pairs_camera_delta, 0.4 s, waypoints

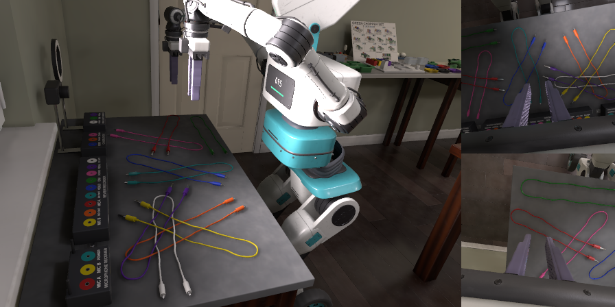R -243 -314 1466, -8 88 47, 31 47 -83, 30. L -110 -178 1022, -9 88 47, 31 48 -82, 30. Base. Camera 1370, 9 -88 -47

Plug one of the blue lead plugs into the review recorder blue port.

R: position x=-2 y=+6 z=+4 rotation rx=+0.1 ry=-0.2 rz=+0.4 | L: position x=+0 y=+0 z=+0 rotation rx=+0.0 ry=+0.1 rz=-0.1 | base forward=+0 left=+0 turn_left=+0.0
